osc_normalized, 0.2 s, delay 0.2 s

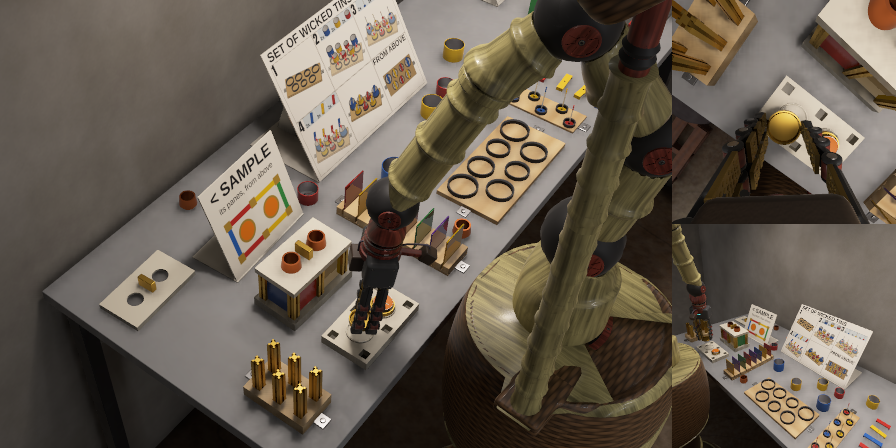R 296 194 95, 8 8 -99, 71 -70 0, 43. Base. Camera -300 985 1398, 44 -52 -74, -75 -66 2

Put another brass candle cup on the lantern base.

[-0.007, -0.005, -0.033, 0.000, 0.000, 0.000, 0.51, 0.000, 0.000, 0.000]
